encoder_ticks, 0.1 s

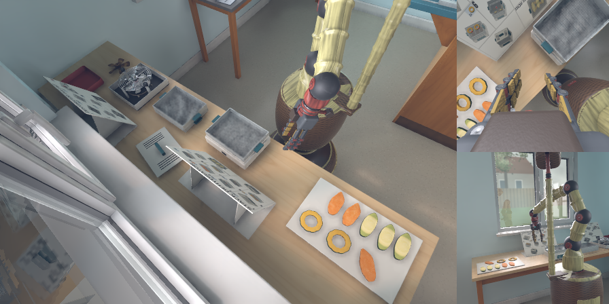R joints -35 -22 35 108 -20 55 80, 411 173 958, 24 -17 -96, -56 -83 1, 57. Torso joints 55. Base. Camera 851 485 1780, -25 -45 -86, -76 64 -11
1651,1798,2442,3281,1823,2669,2953,57,55,0,0,2048

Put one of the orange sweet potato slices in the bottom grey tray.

1589,1828,2447,3258,1831,2632,2900,57,55,0,0,2048
